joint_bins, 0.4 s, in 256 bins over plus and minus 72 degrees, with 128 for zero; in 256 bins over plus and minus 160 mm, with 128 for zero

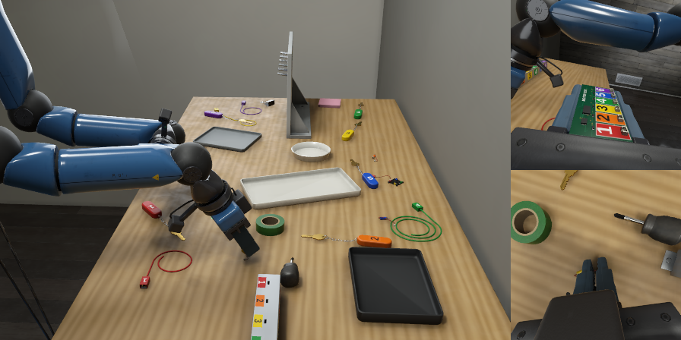R joints -15 30 58 7 -60 -14, 689 -30 32, 43 22 -88, 45 -89 0, 8. L joints 7 9 75 89 -97 84, 479 40 142, 0 -100 0, -100 0 0, 37. Torso joints 705. Base. Camera 765 -939 617, -6 91 -42, 100 6 -1

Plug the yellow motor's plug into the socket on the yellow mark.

128 128 127 128 129 128 24 128 128 128 128 128 128 70 128 128 128 128
